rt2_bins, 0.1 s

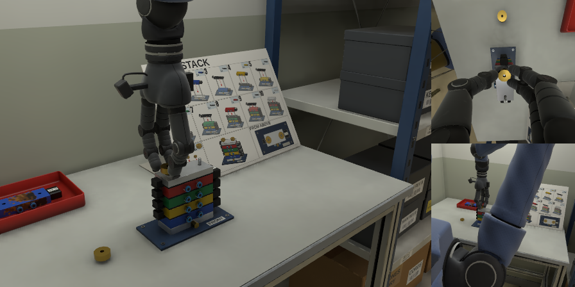R 639 -107 143, 1 0 -100, 96 -27 1, 19, tips 0 -21 177, 15 20 179, -15 19 179. Base. Camera 152 331 427, 61 -71 -36, -76 -65 0

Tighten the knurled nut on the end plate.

0 128 129 128 127 128 112 249 128 135 127 128 128 127 128 124 127 128 128 128
